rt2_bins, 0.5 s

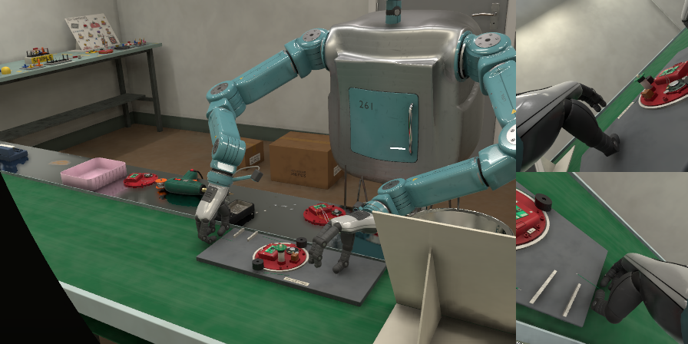R 586 -217 4, -14 0 -99, 99 -6 -14, 1, tips 18 35 106, 18 59 108, 6 43 74. L 592 106 45, 60 -14 -79, -77 17 -62, 59, tips 16 -9 121, 24 -84 125, 7 -84 126. Base. Camera 1399 627 624, -71 -61 -36, -63 77 -6

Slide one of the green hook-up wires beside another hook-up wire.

0 128 128 127 128 128 128 255 128 131 128 128 124 128 128 128 128 128 128 128 128 128 128 62 128 128 128 128 128 128 128 128 128 128 128 128
